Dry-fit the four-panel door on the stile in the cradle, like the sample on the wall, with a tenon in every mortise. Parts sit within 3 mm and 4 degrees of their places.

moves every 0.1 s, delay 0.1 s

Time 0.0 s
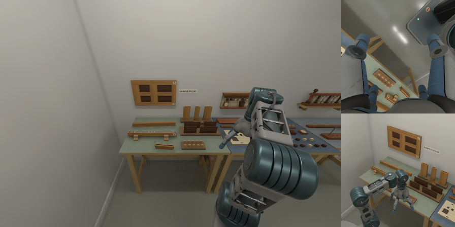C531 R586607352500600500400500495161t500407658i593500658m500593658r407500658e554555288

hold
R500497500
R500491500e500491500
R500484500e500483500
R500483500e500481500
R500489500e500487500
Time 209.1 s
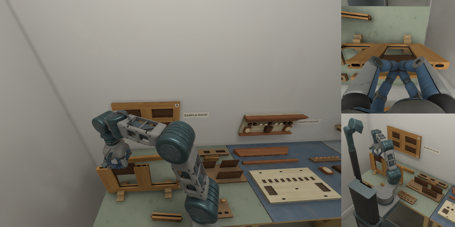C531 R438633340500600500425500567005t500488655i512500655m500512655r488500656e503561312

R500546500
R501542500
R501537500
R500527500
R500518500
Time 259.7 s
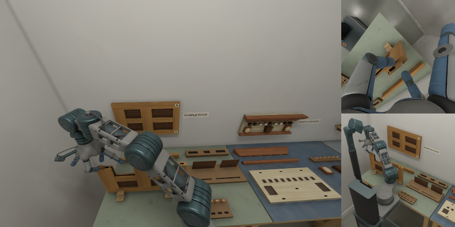C531 R412620338500600500495500600030t500476657i619500643m500524657r382500644e478571313

R538504484500500500500r496500496
R547514479
R548519478
R547521477i501500499r499500499
R547519478
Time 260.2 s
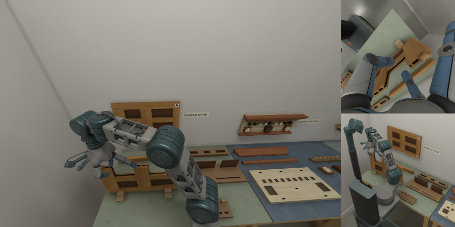C531 R432624328500600501495499600030t500475658i623500639m500524657r377500639e505560308

R547519478
R546520478
R546519478
R547519479
R547520480498500499500
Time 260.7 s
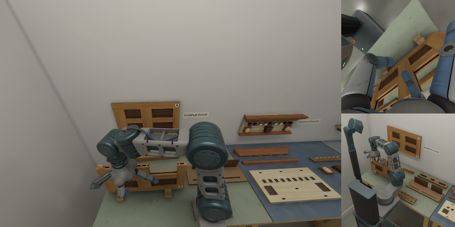C531 R457635316499600501495499600030t500475658i624500638m500524657r376500638e529555303

R548520482497500499500
R549520487496500499500
R550521492496500499500
R550521497496500499500
R549521501496500499500
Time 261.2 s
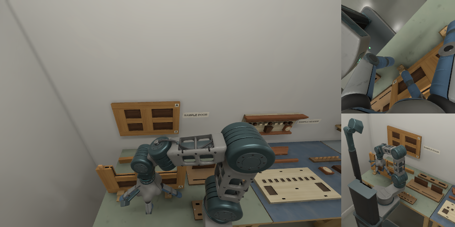C531 R483646309500600496495504600030t500475658i624500638m500524657r376500638e551554299

R549521506495500499500
R549522510495500499500
R549522512495500500500
R548521512495500500500
R548521513495500499500
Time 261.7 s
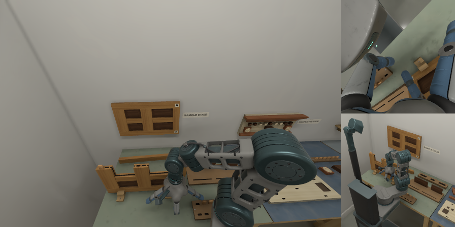C531 R510658312500599487495513599030t500475658i624500638m500524657r376500638e564554293

R548521514495500499500
R549521513497500499500e505500499
R548521512498500499500
R547521511e507506502
R541520512499500500500
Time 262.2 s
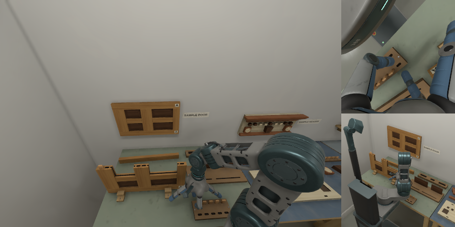C531 R535669319501598480495520598030t500475658i624500638m500524657r376500638e566555293

R529519507
R514518504500500499500
R504512502
hold
hold
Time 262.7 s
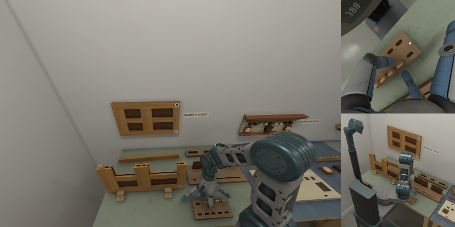C531 R546677322501598479495521598030t500475658i624500638m500524657r376500638e566556297

hold
R499504500t500505500m500496500
R499508500
R499511501t500505500m500496500
R499511501t500506500m500496500e497506507
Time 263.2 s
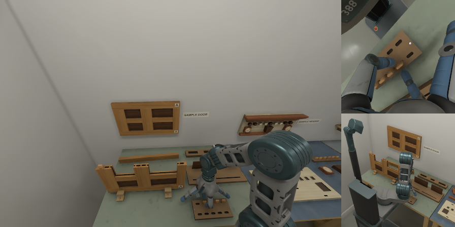C531 R546680322501598479495521598023t500480658i624500638m500521657r376500638e564557300

R500508500t500505500m500496500
R501505499t500506500m500496500
R500503500t500506500m500495500
Rt500506500m500495500
Rt500506500m500495500
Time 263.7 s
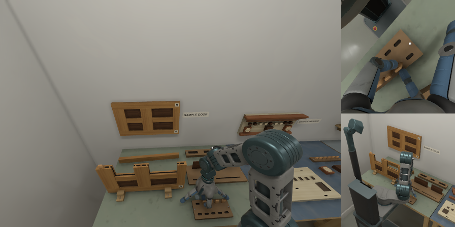C531 R546683322501598479495521598009t500488658i624500638m500516657r376500638e564559301

Rt500506499m500498500
Rt500515490i497500503m500478486r501500501
Rt500527478i493500506m500459465r504500504
Rt500535467m500449445r507500506
R500498500t500534469i493500505m500450447r507500506
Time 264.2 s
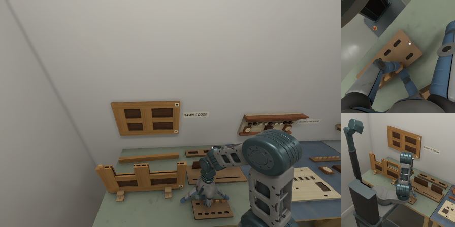C531 R546683322501598479495521598001t500493656i620500642m500513657r378500640e564559301

R500491499t500534470i493500505m500451448r507500506
R500482499t500534471i493500505m500451449r507500505
R500472499500500500500i493500505r507500505
R499463500501500500500t500533472i493500505m500451448r506500504
R496455500503500500500i493500504r507500504
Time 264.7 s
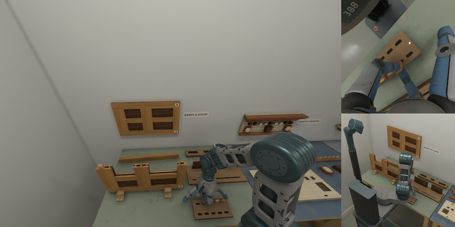C531 R546673322501598480495520598000t500493655i610500649m500512656r389500648e569555291

R490450499505500500500i493500504r506500504
R476455498506500501500i493500504r506500503
R461465497506500501500i493500504r505500503e506499487
R451475497505500500500
R447481495504500500500r504500502
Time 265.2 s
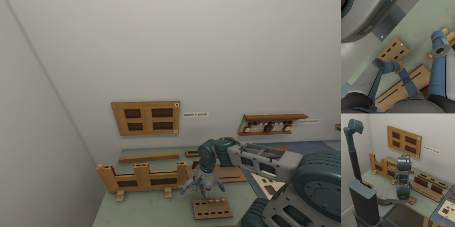C531 R534651321501600490495510599000t500493655i600500655m500512656r397500653e574554279

R445484497503500501500
R446485497503500501500
R447485496503500500500
R446484496503500501500m500451447r502500501
R445484498502500501500
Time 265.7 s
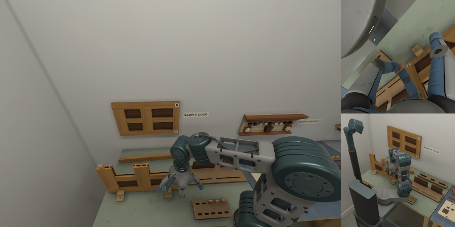C531 R505643319501600497495503600000t500493655i598500656m500512656r401500655e563554291

R446485500502499501500
R446485504
R447485507502500500500
R448485509
R447485511
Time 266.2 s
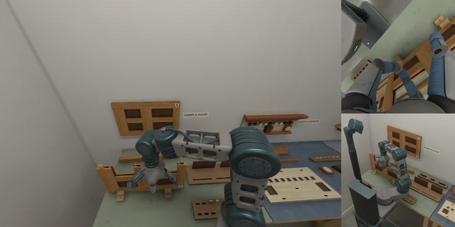C531 R476634321501600500495500600000t500493655i598500656m500512656r402500656e540557301

R448485514500500501500
R448486516e454515515
R449486516
R449486516
R448485517
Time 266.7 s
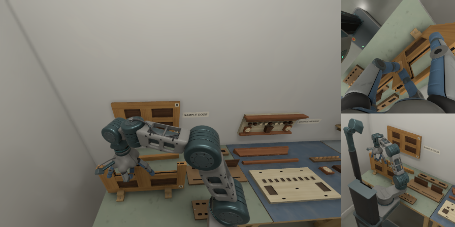C531 R448626329501600500495500600000t500493655i598500656m500512656r402500656e513564310

R448486517t500532473m500450446
R450486516
R454488514
R467497511
R481505508
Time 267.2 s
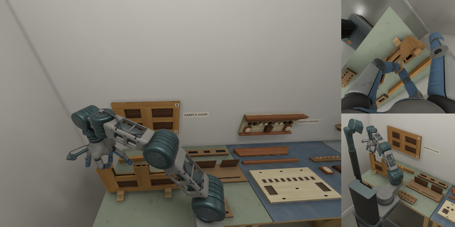C531 R422619337501600499495501600000t500493655i598500656m500512656r402500656e486573315

R492504505
hold
R500500500
hold
hold
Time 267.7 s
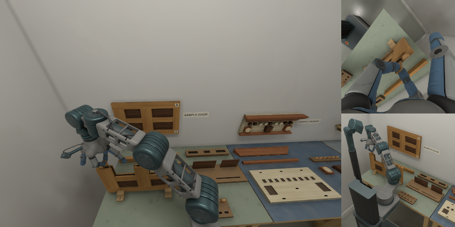C531 R418620339500600500495500600000t500493655i598500656m500512656r402500656e484574316

R500503499
R500505499
R501507500
R501508500t500532474m500450445
R501508500
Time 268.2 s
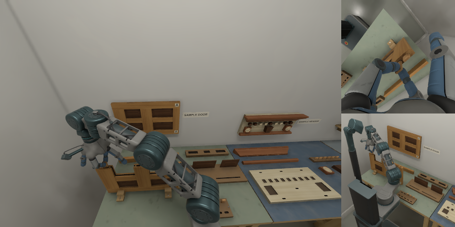C531 R419623339500600500495500600000t500493655i598500656m500512656r402500656e485574316

R500508500
R500511500
R501514500
R501516500
R501518500
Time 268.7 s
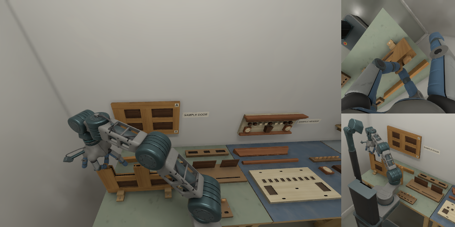C531 R418626339499600500495500600000t500493655i598500656m500512656r402500656e486574316

R501518500e503507503
R501519499t500534470m500452449e501508505
hold
hold
R501519500
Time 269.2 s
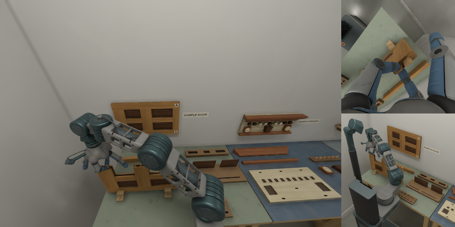C531 R418628339499600501495499600000t500493655i598500656m500512655r402500656e486577318

hold
hold
R500510500t500527480m500460466
R500502500t500510494m500484491
R500501500t500499500m500501500
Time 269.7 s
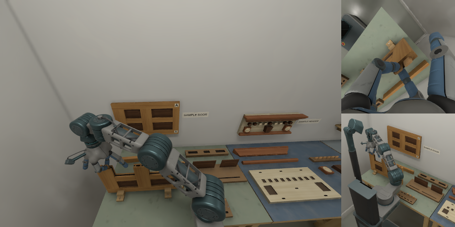C531 R418628339499600501495499600000t500493655i598500656m500513655r402500656e486576317

R501501499t500497500m500503500e500495497
R501501500t500495500m500504500e500500499
R500499501t500485501i513500493m500511500r487500493
R500491500t500485502i515500491m500512501r485500491
R501482499t500490502i515500491m500507501r485500491e498491496
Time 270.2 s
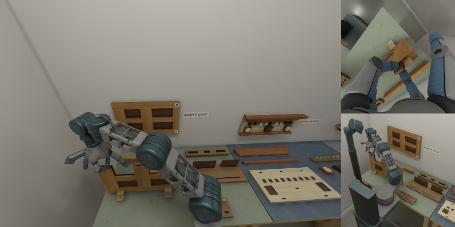C531 R419627338500600500495500600019t500482656i604500653m500521656r396500653e486574316

R506473497i515500489m500501501r489500492e502489496
R513470494i511500491r489500492
R528484488i509500492
R541503482r494500495
R548513478r496500496
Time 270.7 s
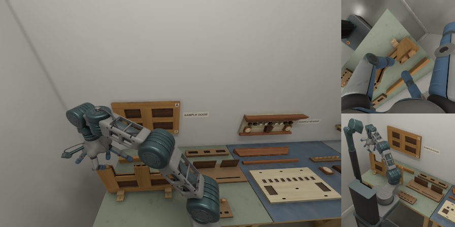C531 R427618334500600500495500600029t500476657i622500640m500524657r380500642e498566313

R548514478r497500497
R547515478i501500499
R547515477m500501500
R547514478
R547514478
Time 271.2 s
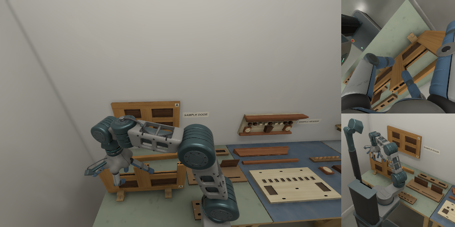C531 R452626322500600501495499600029t500476657i624500638m500524657r376500639e525558305

R547514478
R547514479
R547514479
R547515480
R548515485
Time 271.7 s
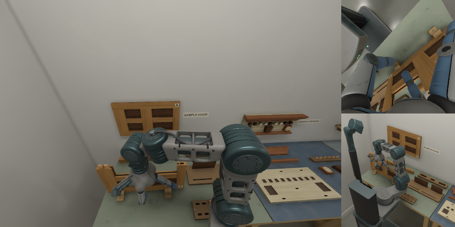C531 R477633311500600501495499600030t500476657i624500638m500525657r376500638e550554298

R549515492498500499500
R550516501497500499500
R550516508497500499500
R550516512497500500500
R549516512497500499500
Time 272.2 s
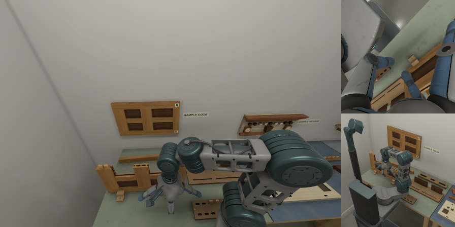C531 R504642309500600497495503600030t500476657i624500638m500525657r376500638e571554289

R549516513497500499500
R549516514496500499500
R550515513496500499500e506498475
R549516513497500499500e500497479
R549516512497500499500e497498486
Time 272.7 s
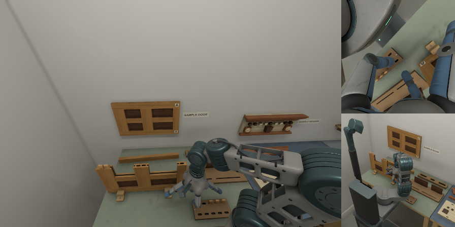C531 R533652317500599490495510599030t500476657i624500638m500525657r376500638e577554277

R548517514496500499500
R545522513495500499500
R539529511494500499500
R524538507495500499500
R509543503497500499500
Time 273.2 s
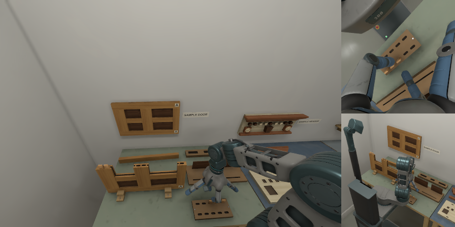C531 R554663322500598481495519598030t500476657i624500638m500525657r376500638e574555284

R501536501e491509528
R499525500
R500512500
hold
R499500500
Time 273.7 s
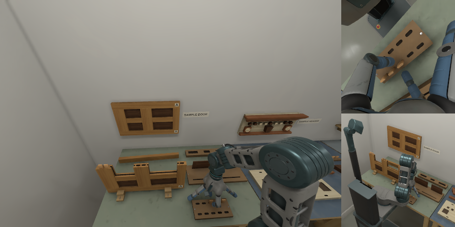C531 R555677322501598479495521598030t500476657i624500638m500525657r376500638e571557293

hold
Rt500505500m500495500
R499504500
R499509500t500505500
R499511500t500505500m500495500
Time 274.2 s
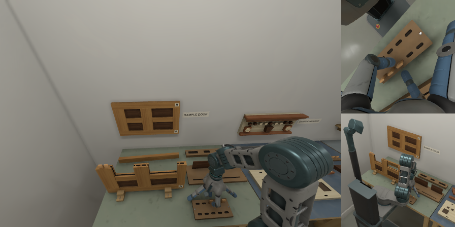C531 R555678322501598479495521598022t500480657i624500638m500521657r376500638e570558295

R500510500t500505500m500495500
R500508500t500505500m500495500
R500506500t500505500m500495500
Rt500505500m500495500
Rt500505500m500495500
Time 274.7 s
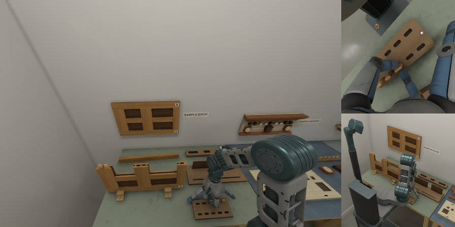C531 R555683322501598479495521598009t500487658i624500638m500515657r376500638e569559298

Rm500499500
Rt500514491i498500501m500478486r501500501
Rt500528478i496500504m500459465r504500504
Rt500536467i493500506m500449445r507500506
Rt500534470i493500505m500450447r507500506
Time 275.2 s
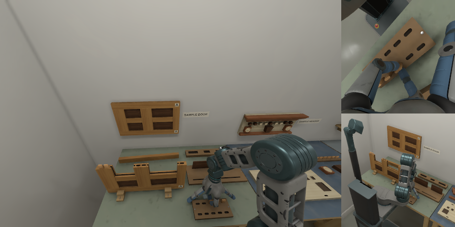C531 R555683322501598479495521598001t500492656i622500640m500512657r378500640e569559298

R500499499i493500505r507500506
R500491499i493500505m500451448r507500505
R500482498i493500505r507500505
R498471498500500500500t500533472i493500505r506500504
R493465499501500500500i493500505m500450447r507500504
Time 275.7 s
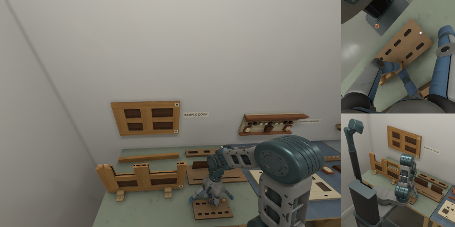C531 R555675322501598480495520598000t500493655i610500649m500512657r389500649e571557292

R478465499502500500500t500532473i493500504r506500504
R463467498502500500500i492500504r506500503
R454469497504500500500i495500503r505500503
R452470496505500500500i494500503
R452470496506500501500r504500502
